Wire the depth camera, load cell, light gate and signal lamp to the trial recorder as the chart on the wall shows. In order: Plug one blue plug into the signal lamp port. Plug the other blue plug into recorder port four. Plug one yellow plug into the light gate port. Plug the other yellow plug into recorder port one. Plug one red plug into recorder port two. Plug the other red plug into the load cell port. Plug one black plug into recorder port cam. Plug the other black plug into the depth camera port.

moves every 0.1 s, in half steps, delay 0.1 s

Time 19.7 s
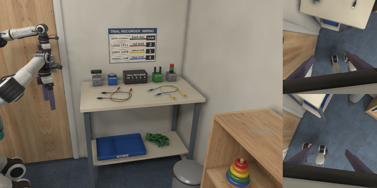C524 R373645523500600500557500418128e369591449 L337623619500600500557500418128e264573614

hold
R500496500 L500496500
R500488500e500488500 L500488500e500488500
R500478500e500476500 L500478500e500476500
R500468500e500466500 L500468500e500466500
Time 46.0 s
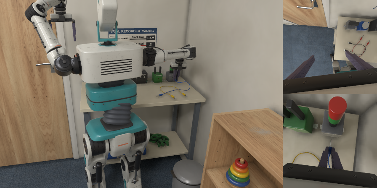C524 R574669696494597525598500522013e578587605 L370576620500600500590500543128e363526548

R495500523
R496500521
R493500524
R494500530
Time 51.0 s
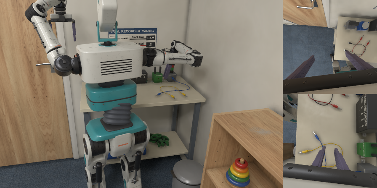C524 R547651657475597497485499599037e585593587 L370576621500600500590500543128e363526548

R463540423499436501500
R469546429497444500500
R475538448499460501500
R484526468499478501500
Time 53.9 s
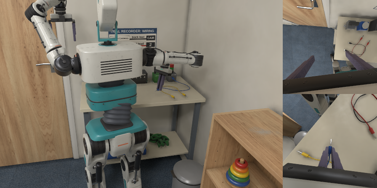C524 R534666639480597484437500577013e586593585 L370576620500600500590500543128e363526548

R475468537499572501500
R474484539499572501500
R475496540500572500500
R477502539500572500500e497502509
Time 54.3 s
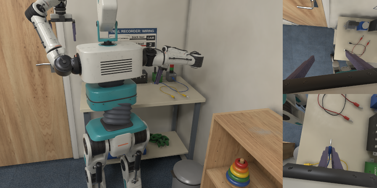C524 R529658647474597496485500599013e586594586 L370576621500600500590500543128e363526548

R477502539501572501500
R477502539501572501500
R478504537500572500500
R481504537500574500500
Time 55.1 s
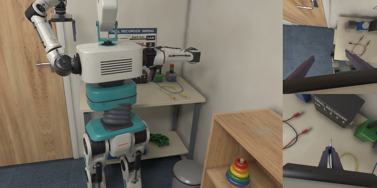C524 R520660664485596522582500557013e583589596 L370576620500600500590500543128e363526548

R470542569501548501500
R476540560501530501500
R485528541501516501500
R493514519e485490522 Le501500501
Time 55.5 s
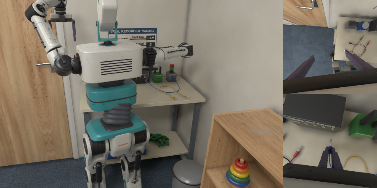C524 R514667677494596525597500525013e574585612 L370576621500600500590500543128e363526548

R499504504
hold
hold
R492500514
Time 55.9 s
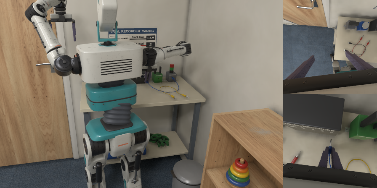C524 R513669679494596526598500522013e572583615 L370576621500600500590500543128e363526548

R486500529
R489500529
R493500521
R495500523
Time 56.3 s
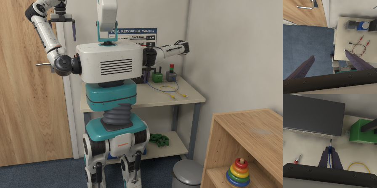C524 R511669684494596526598500522013e569582619 L370576621500600500590500543128e363526548

R495500526
R492500537503500500500
R490502551
R487502563
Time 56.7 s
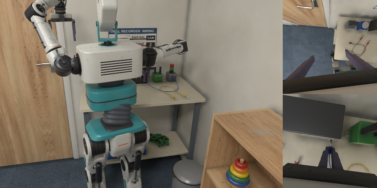C524 R510669685495597523598500522013e566581621 L370575619500600501590500543128e363526548

R490504551
R492500531
R498500517
R499500507
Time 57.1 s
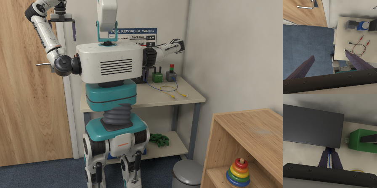C524 R509669692495597524598500522013e562581625 L370575620500600500590500543128e363526548

R501500496
R503500494
hold
R500498494
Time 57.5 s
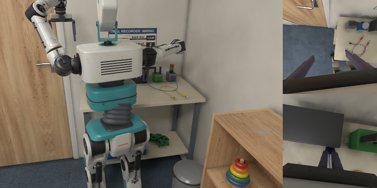C524 R509669692494596527598500522013e564581624 L370576621500600500590500543128e363526548

hold
R500498494500500500517
hold
hold
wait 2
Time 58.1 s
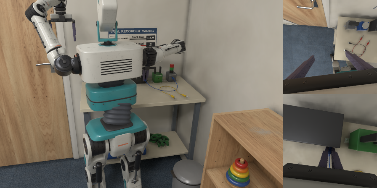C524 R509669692494596527598500522013e564581624 L370576621500600500590500543128e363526548

hold
R501496499
R507468493500504500500
R517438483500510500506
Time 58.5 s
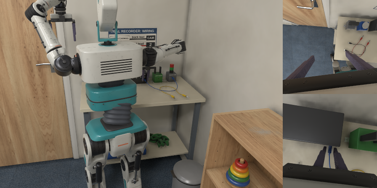C524 R509669691494596527598500522030e564581623 L370576621500600500590500543128e363526548

R540428467500528500500
R567434453499550499500
R579450449499566499500
R581464450497574500500
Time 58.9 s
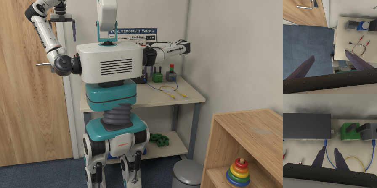C524 R518654685500596528600500501036e572582615 L370576621500600500590500543128e363526548

R574478455497576500500
R568490457499578499500
R564496459499578499500
R560500460499578499500
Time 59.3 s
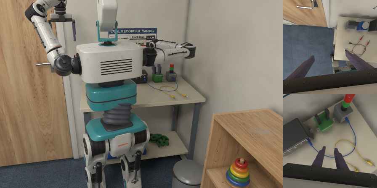C524 R534649674514596523584501446036e578585606 L370576621500600500590500543128e363526548

R557500461499576499500
R558502459500576500500
R556500459500576500500
R554500458500578500500e507514481
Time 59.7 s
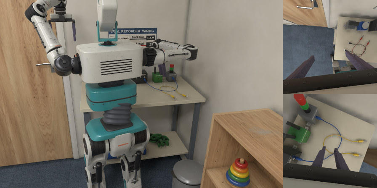C524 R547648666524596511540501408036e580587602 L370576621500600500590500543128e363526548

R553500459500578500500e508518480 Le501502501
R553500459500576500500e507518479
R553502459497576500500e508516477
R554506458497576500500
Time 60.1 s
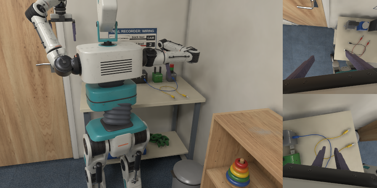C524 R559648656526597496482501402036e582591596 L370575621500600500590500543128e363526548

R556516456500576500500
R560528455501576499500e513510454
R565540452500574500500e513502452
R565548452500568500500
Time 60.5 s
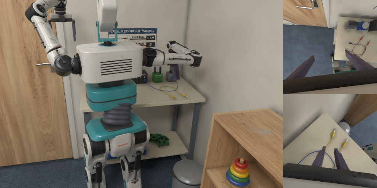C524 R571652647518597482430500428036e585594589 L370576621500600500590500543128e363526548

R554544461500554497500
R538534472500536497500
R518518487500518500500
hold
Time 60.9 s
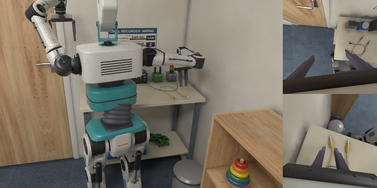C524 R583661638510597476407500463036e587595580 L370576621500600500590500543128e363526548

hold
R500500500
hold
R500510494500490500500
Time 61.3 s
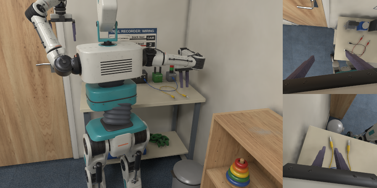C524 R584662638509597476406500465036e587595579 L370576621500600500590500543128e363526548

R500528483500472500500
R499544475500460500500
R501550473500460500500
R500548480500470500500e501508476
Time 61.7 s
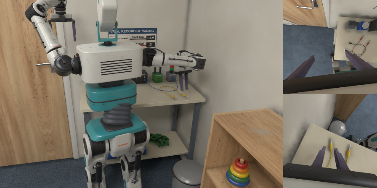C524 R584668634513597477414500449036e587596576 L370576621500600500590500543128e363526548

R500542492
R500530500
R500514500500500500500
hold
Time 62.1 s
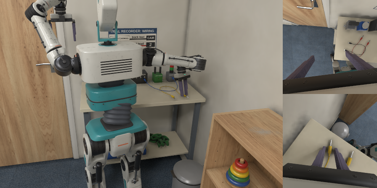C524 R584677632516596479422500438036e587596574 L370576621500600500590500543128e363526548

hold
hold
R500500500500500500464
hold
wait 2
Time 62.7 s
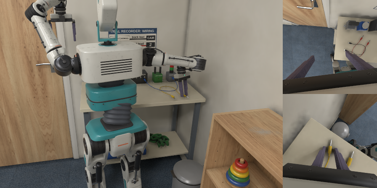C524 R584677632516596479422500438036e587596574 L370576621500600500590500543128e363526548

hold
hold
R499482501500498500500
R499452504500492500500
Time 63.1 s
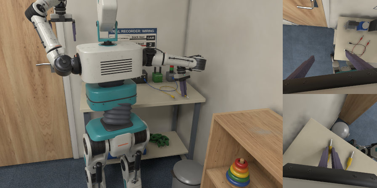C524 R584677632516596479422500438013e587596574 L370576621500600500590500543128e363526548

R493434513500476500500
R484430526500452500500e500494508
R477438539500434500500e499498516
R475452540500428500500
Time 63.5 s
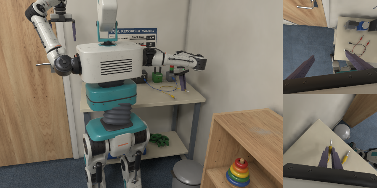C524 R582664635520597484436500423013e587595573 L370576620500600500590500543128e363526548

R474468542499428499500
R473482540499428499500
R471494542500430500500
R468500542501430501500e497502511
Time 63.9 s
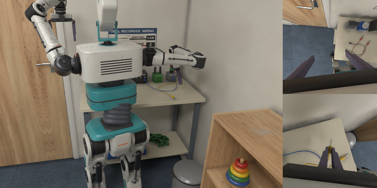C524 R576656644526596496486500401013e587593577 L370576621500600500590500543128e363526548

R467502543501428501500
R467504543500428500500
R467504540500428500500
R467502540500428500500
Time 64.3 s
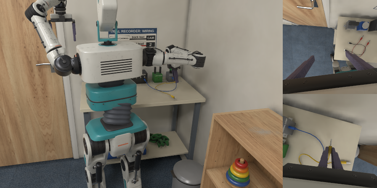C524 R569657653524596510540500408013e587592579 L370576621500600500590500543128e363526548

R467502540500428500500e499502507
R464502540501428501500e499502507
R463504539501428501500e497500511
R464504538500428500500e497498514
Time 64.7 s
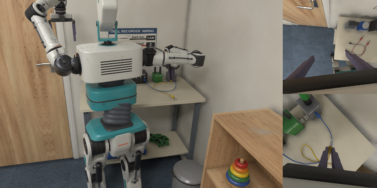C524 R562657662515596522582500443013e587592581 L370576621500600500590500543128e363526548

R463506542500428500500e496496521
R459512549500428500500e494492533
R456524558500438500500e487490551
R458540567501454501500
